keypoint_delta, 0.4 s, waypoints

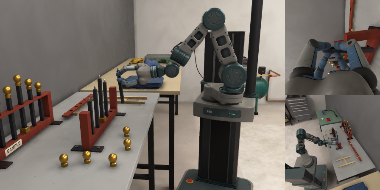R -118 244 1286, -98 14 17, -5 63 -78, 18, tips 0 -19 156, 19 0 156, 0 18 156, -18 0 156. Base. Camera 452, -1 26 97, 100 3 0

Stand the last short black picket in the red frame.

R484518468497479481496464507t500526484i464501474m501464474r539502470 B500500500
